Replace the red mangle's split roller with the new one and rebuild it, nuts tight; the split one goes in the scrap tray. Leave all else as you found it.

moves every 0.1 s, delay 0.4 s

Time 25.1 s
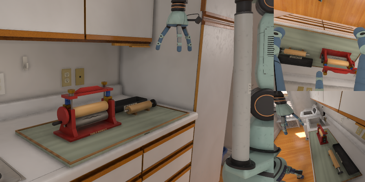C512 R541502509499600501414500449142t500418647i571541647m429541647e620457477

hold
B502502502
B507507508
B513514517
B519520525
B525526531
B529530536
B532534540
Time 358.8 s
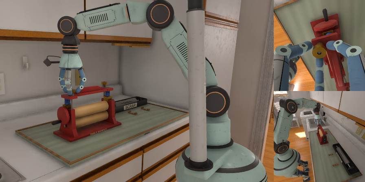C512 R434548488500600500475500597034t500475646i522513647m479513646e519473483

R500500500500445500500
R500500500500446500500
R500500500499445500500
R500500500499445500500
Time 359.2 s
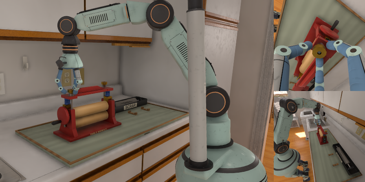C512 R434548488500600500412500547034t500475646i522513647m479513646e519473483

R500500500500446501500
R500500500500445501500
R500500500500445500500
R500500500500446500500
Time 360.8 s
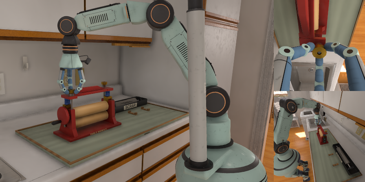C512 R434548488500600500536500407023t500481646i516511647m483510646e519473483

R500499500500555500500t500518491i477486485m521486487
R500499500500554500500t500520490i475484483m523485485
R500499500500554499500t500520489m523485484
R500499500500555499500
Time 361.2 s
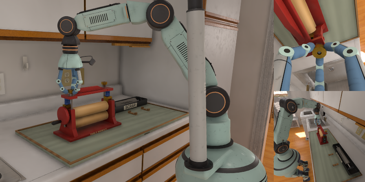C512 R434548488500600500473500404023t500481646i516510647m484510646e519473484

R500499500501555500500
R500499500501555500500
R500499500500555500500
R500499500500555500500
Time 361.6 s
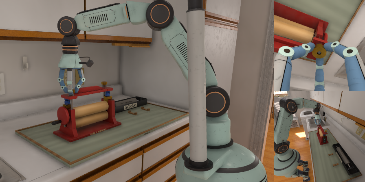C512 R433548488500600500412500453022t500481646i516510646m484510646e519474484

R500499500500554500500
R500499500500554500500
R500499500501554500500m522484485
R500499500501555500500
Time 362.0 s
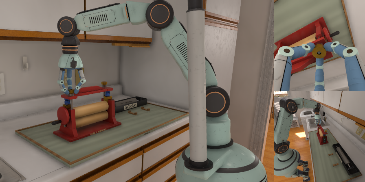C512 R433548489500600500406500533022t500481646i516510646m484510646e519473484

R500499500500555500500
R500499500500554500500
R500499500500555500500
R500499499500555500500
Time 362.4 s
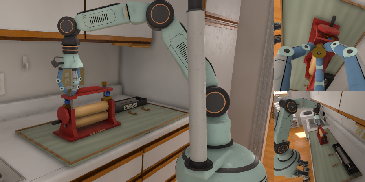C512 R434548489500600500450500587022t500481646i516510646m484510646e519473484

R500499499500555499500
R499499500500555499500
R499499500501555500500m520481485
R499499501501555500500i471489482m518480485
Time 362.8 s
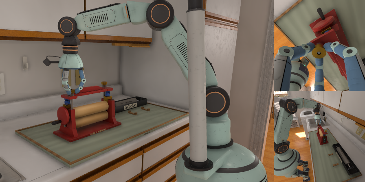C512 R434548489500600500529500596022t500481646i516509646m484510646e519473484

R499499502500543500500i469492482m516480486
R499499501500521500500i469496483m515478486
R500499500501506500500i470500485m515474485
Ri470501485m514472485
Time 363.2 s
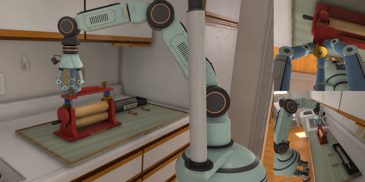C512 R434548488500600500594500535022t500481646i520502646m487513645e519473483

hold
Rt500510496i484500494m508484494
Rt500501500i500499500m501500500
R500499500500501500500t500498500i502501500m498501500
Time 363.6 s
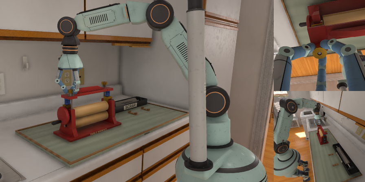C512 R433548488500600500599500517021t500482645i518500645m488515645e519473484

Rt500496500i503502500m496502500
Rt500494500i505507500m493500500
Rt500493500i505510500m491498500
Rt500496501i502510501m493498501
Ri500507501m496498501
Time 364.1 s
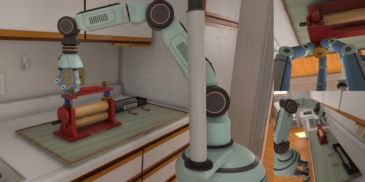C512 R433548488500600500599500517026t500480646i521500646m487517646e519473483

R500496500500498500500t500489501i509509501m488504501
R500489500500495500500t500477500i519513500m479510500
R501481500500491500500t500467500i528518500m470516500
R503474498500487500500t500463500i533520500m467519500
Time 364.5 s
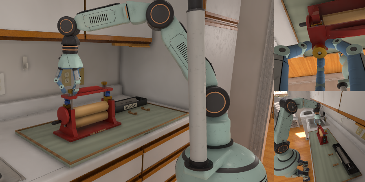C512 R433548488500600500599500516037t500473646i524510646m478515646e519473483

R508474493500485500500t500468500i531518499m469518499
R517478486500484500500
R526483478500483500500t500490499
R533486472500482500500
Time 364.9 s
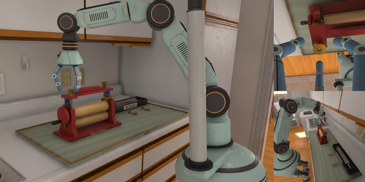C512 R434542488500600500597500526090t500446647i545526647m455526647e520472483

R534489472500483500500t500498499i501501500m499500500
R533490473499484499500
R527492477499487499500
R519495484500491499500
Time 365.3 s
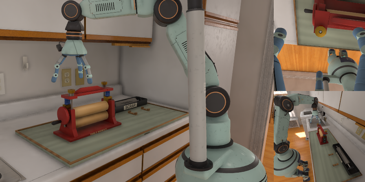C512 R442533481499600500587500549142t500419647i571540646m430541646e531466481

R511497491500495499500
hold
hold
hold
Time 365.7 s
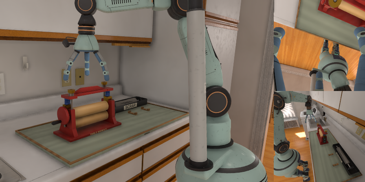C512 R455529470499600500574500567142t500418646i571541646m429541646e542462479

hold
hold
hold
hold
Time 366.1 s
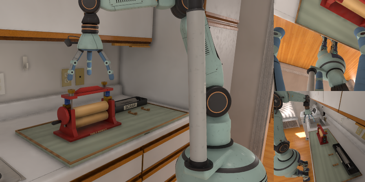C512 R457529469500600500572500569142t500418646i571541646m429541646e543461479

hold
hold
hold
hold
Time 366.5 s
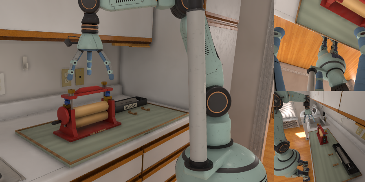C512 R457529469500600500572500569142t500418646i571541646m429541646e542461479

hold
hold
hold
hold
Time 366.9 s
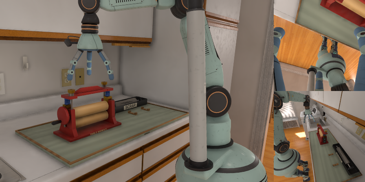C512 R457529469500600500572500569142t500418646i571541646m429541646e542461479

done
